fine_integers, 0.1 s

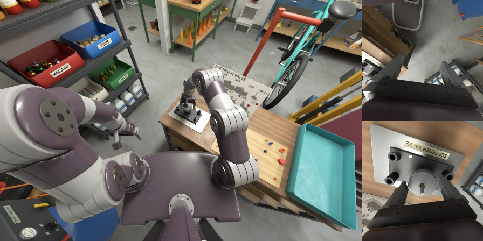R 530 -66 110, -1 1 -100, 13 99 1, 80. L 236 248 280, 0 0 -100, 0 100 0, 94. Base. Camera 7 -1 857, 48 -1 -88, -3 -100 0
53048,-6562,10955,-2013,-31293,-153,7979,23558,24816,28036,-6,-31407,20,9400,0,0,0

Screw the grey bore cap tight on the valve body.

53046,-6514,10863,5357,-30952,-128,5779,23548,24816,28037,-6,-31418,6,9400,-4,-1,4
